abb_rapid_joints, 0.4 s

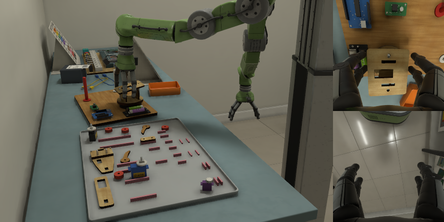R joints 92 -14 25 45 162 66 62, 70 -458 601, 0 0 -100, 99 13 0, 126, tips 18 -74 147, 18 74 147, -18 74 147, -18 -74 147. L joints -21 29 30 35 145 106 -77, 623 -2 904, 10 -2 -99, 44 -90 6, 99, tips 18 58 147, 18 -57 146, -18 -57 147, -18 57 147. Torso joints 789. Base. Camera 355 1297 1314, 7 -93 -36, -100 -7 -3
T_ROB_R: MoveAbsJ [92.4,-13.6,24.6,45.0,162.2,65.8,62.1], vmax, fine, tool0;
T_ROB_R: g_MoveTo 126.1;
T_ROB_R: Set_thumb [18.4,-73.9,146.7];
T_ROB_R: Set_index [18.4,73.7,146.7];
T_ROB_R: Set_middle [-18.4,73.7,146.7];
T_ROB_R: Set_ring [-18.4,-73.7,146.7];
T_ROB_L: MoveAbsJ [-20.6,28.7,30.3,34.6,145.3,106.0,-76.8], vmax, fine, tool0;
T_ROB_L: g_MoveTo 99.5;
T_ROB_L: Set_thumb [18.1,58.1,146.7];
T_ROB_L: Set_index [18.4,-57.4,146.2];
T_ROB_L: Set_middle [-18.4,-57.2,146.7];
T_ROB_L: Set_ring [-18.4,56.9,146.7];
Set_torso [788.5];
Set_base [0.0,0.0,0.0];

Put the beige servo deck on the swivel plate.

T_ROB_R: Set_thumb [18.4,-73.8,146.7];
T_ROB_R: Set_index [18.4,73.6,146.7];
T_ROB_R: Set_middle [-18.4,73.6,146.7];
T_ROB_R: Set_ring [-18.4,-73.6,146.7];
T_ROB_L: MoveAbsJ [-20.2,31.8,28.9,31.9,146.0,107.9,-77.6], vmax, fine, tool0;
T_ROB_L: g_MoveTo 99.8;
T_ROB_L: Set_thumb [18.1,57.9,146.8];
T_ROB_L: Set_index [18.4,-57.9,146.1];
T_ROB_L: Set_middle [-18.4,-57.7,146.6];
T_ROB_L: Set_ring [-18.4,57.3,146.6];
Set_base [0.1,-0.1,0.0];
